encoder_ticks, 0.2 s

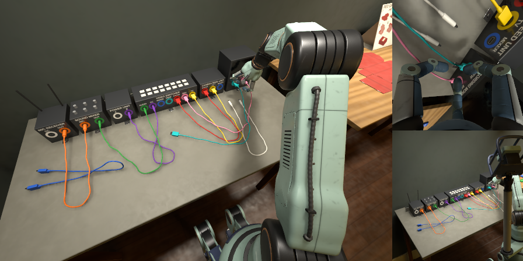R joints 33 35 72 27 48 -47, 584 -315 88, 39 3 -92, 92 0 39, 28, tips 0 -27 135, 17 10 133, -17 10 133. Torso joints 166. Base. Camera 48 180 589, 56 -25 -79, -40 -91 0
2427,2442,2864,2351,2595,1510,28,0,-27,135,17,10,133,-17,10,133,166,0,0,2048

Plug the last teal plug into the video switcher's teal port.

2405,2395,2929,2353,2599,1456,23,0,-20,133,17,10,133,-17,9,133,166,0,0,2048
